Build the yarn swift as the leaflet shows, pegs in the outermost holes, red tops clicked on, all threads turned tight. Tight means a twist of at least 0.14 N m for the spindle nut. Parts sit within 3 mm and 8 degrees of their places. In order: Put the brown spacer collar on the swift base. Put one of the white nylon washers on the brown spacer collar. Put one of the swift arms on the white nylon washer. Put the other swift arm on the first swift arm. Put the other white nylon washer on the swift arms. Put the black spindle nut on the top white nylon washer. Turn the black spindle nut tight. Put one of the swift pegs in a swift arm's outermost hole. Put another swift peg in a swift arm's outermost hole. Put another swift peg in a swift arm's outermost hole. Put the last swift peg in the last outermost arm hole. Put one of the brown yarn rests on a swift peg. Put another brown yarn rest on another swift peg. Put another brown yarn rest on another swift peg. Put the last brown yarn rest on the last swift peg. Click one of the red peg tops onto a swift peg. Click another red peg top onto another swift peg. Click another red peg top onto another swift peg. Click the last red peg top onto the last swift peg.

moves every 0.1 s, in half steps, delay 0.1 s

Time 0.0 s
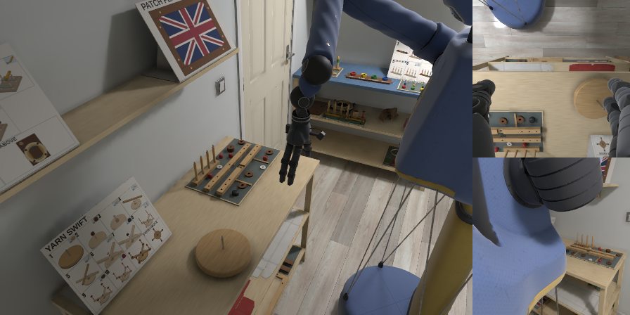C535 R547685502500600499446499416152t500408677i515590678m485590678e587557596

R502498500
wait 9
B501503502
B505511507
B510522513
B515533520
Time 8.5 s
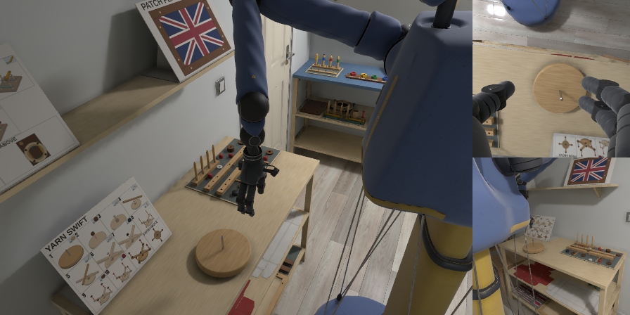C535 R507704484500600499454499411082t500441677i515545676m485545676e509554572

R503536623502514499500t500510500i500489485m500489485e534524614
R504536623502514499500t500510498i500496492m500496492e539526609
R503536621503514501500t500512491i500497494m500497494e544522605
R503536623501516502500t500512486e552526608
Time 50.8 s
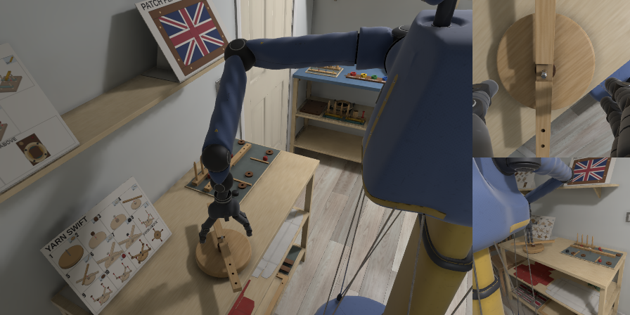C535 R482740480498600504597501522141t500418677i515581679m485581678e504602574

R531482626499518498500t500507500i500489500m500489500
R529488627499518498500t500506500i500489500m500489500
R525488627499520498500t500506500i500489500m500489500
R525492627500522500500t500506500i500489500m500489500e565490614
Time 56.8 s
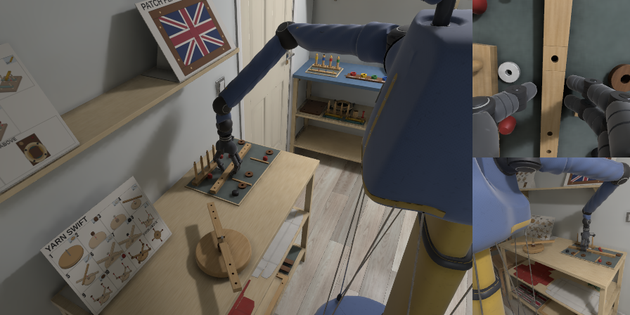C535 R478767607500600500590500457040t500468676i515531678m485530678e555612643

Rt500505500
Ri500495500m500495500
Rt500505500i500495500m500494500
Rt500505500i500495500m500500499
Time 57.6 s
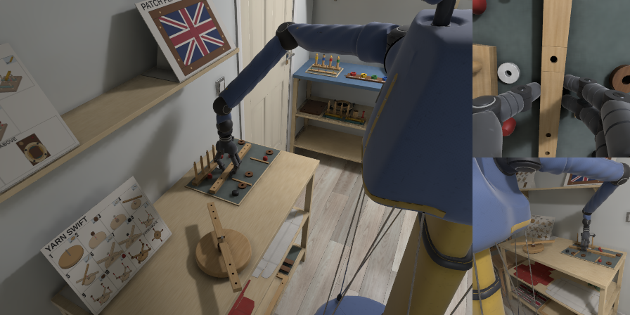C535 R478767607500600500590500457026t500475677i515523679m485524678e555612643

Rt500525489i500480492m500480493
Rt500526489i500479492m500480493
R501496497t500525489
hold
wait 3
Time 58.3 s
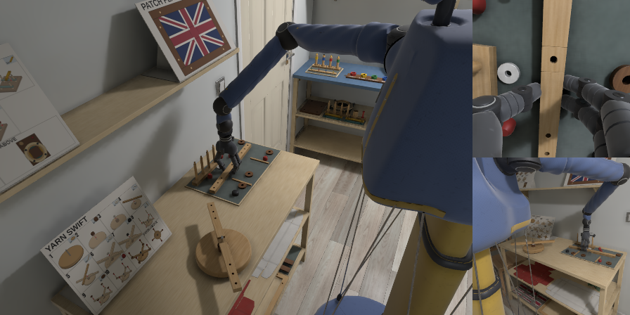C535 R478767607500600500590500457024t500476676i515523678m485523678e555612643

hold
R501494497
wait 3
R501488497
R501478497e498488501
R501464497e499480503
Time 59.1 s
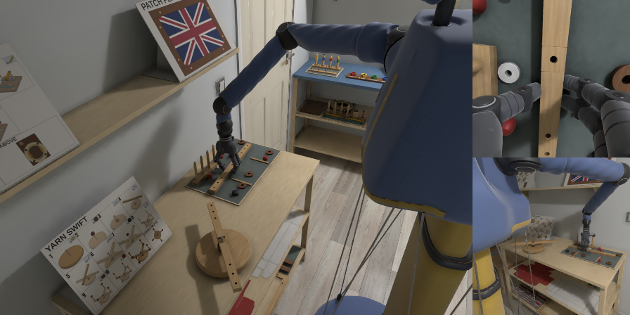C535 R478765607500600500590500457024t500476676i515523678m485523678e555611643

R502452495e505476507
R499438478500502500500e499472503
R496430456500506500500
R492436416499510498500
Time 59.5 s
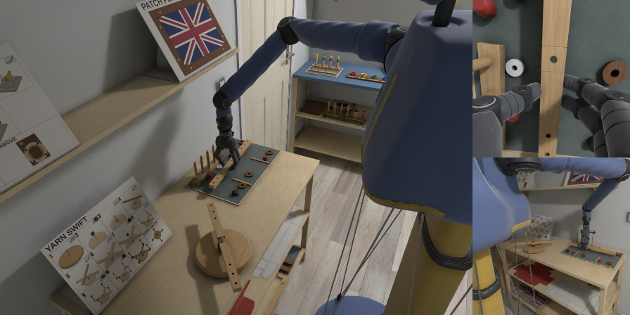C535 R478756605499600500590501456024t500476676i515523678m485523678e556604645

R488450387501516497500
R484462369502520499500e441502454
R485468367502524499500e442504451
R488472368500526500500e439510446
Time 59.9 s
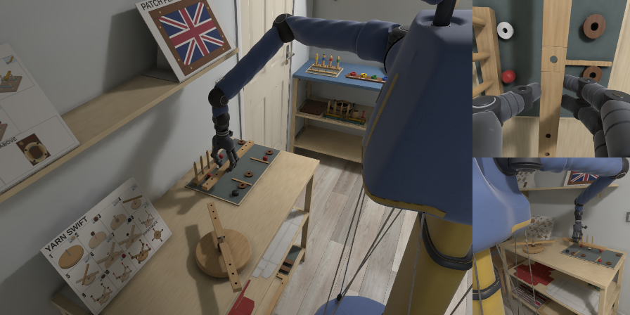C535 R474746579499600500583501444024t500476676i515523678m485523678e547603637

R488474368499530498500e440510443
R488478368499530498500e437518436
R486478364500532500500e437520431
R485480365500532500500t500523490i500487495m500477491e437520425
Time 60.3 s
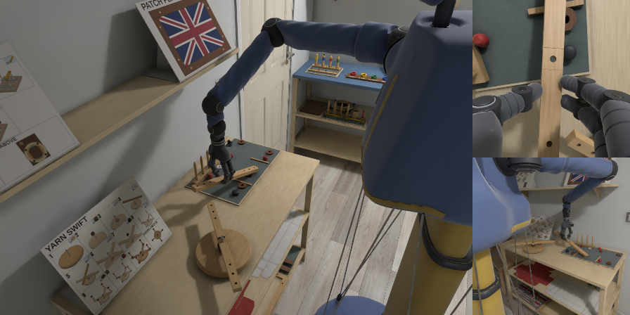C535 R472742555500600500570500429021t500478675i515518677m485524679e534605624

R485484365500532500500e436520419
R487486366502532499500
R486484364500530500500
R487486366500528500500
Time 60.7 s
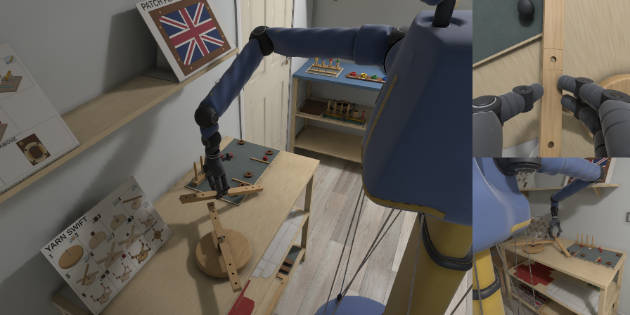C535 R468739527500600500552500414021t500478675i515518677m485524679e521609607

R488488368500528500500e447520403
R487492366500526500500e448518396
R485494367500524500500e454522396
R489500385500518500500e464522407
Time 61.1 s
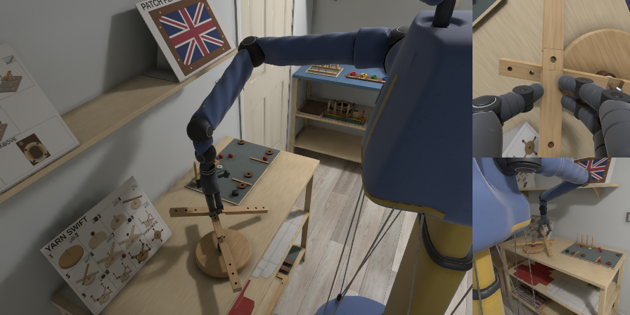C535 R464738496500600500532500405021t500478675i515518677m485524679e510614586

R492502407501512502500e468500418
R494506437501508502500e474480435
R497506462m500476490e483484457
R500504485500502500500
